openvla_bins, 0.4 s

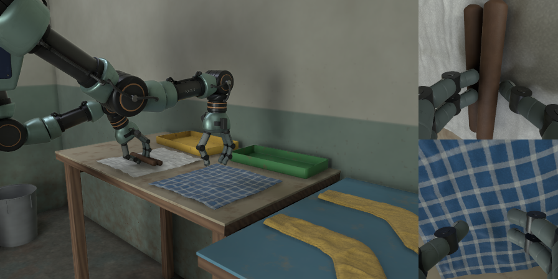R 18 62 1116, -3 98 19, 84 -8 54, 40, tips 0 -29 145, 12 28 146, -12 28 146. L -250 63 1356, 37 77 52, -63 62 -47, 21, tips 0 20 146, 12 -18 147, -12 -18 146. Base. Camera 382, 0 -98 -22

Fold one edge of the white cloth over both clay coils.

128 128 128 128 128 128 81 128 128 128 128 128 128 128 128 128 137 99 111 100 125 158 53 128 129 128 128 126 128 128 126 128 128 128 128
